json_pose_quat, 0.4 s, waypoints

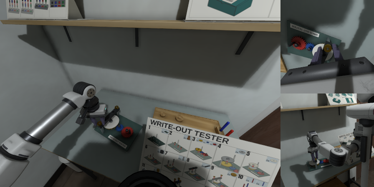R 526 293 1012, 0 -1 -100, -24 97 -1, 34. Base. Camera 255 15 1474, 77 14 -63, 17 -98 0
{"arm": {"position": [0.526, 0.293, 1.012], "rotation": [0.002, 0.120, -0.993, 0.003], "gripper": 0.034}, "base": [0.000, 0.000, 0.000]}

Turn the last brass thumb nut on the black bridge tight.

{"arm": {"rotation": [0.001, 0.538, -0.843, 0.003]}}
